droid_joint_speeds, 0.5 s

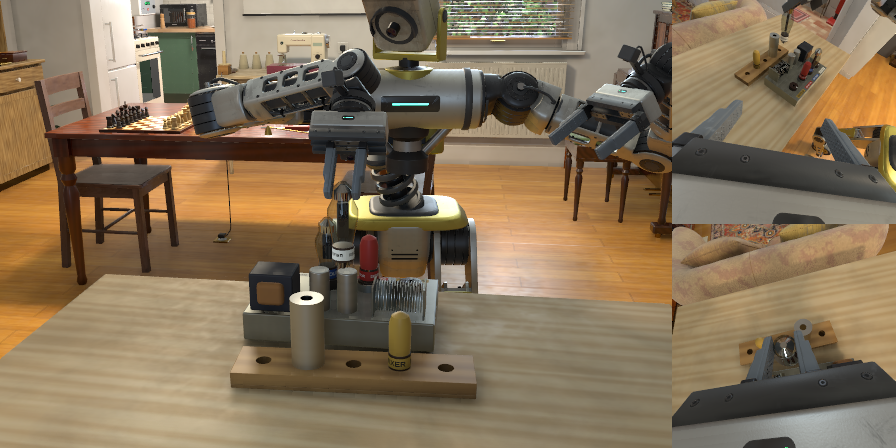R joints 93 30 -76 96 -129 90 68, 591 -126 1081, 72 -10 -69, -13 -99 0, 28. L joints 34 66 1 111 -63 84 -32, 406 256 1107, 31 -77 -56, -93 -37 0, 110. Torso joints 374. Camera 1592 -98 1355, -95 -4 -31, -3 100 -1

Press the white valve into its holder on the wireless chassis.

[0.36, 0.32, -0.12, 0.65, 0.36, 0.52, 0.64, 1.00, 0.00, 0.00, 0.00, 0.00, 0.00, 0.00, 0.00, 0.00, 0.000]
